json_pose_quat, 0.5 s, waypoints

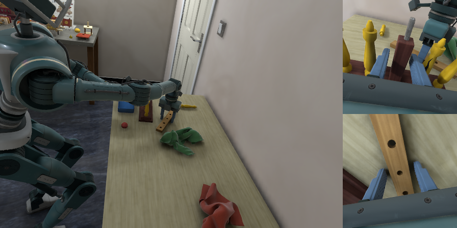R 613 -149 13, -1 -1 -100, 62 -78 0, 52. L 550 -20 78, 88 -44 -17, -44 -90 0, 39. Base. Camera 10 -951 696, 52 66 -54, 84 -51 17
{"right": {"position": [0.613, -0.149, 0.013], "rotation": [0.005, 0.945, 0.328, -0.009], "gripper": 0.052}, "left": {"position": [0.550, -0.020, 0.078], "rotation": [0.147, 0.743, -0.174, 0.629], "gripper": 0.039}, "base": [0.000, 0.000, 0.000]}

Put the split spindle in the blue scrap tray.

{"right": {"position": [0.611, -0.144, 0.062], "rotation": [0.005, 0.938, 0.346, -0.009]}, "left": {"position": [0.515, -0.008, 0.076], "rotation": [0.146, 0.748, -0.175, 0.624]}}
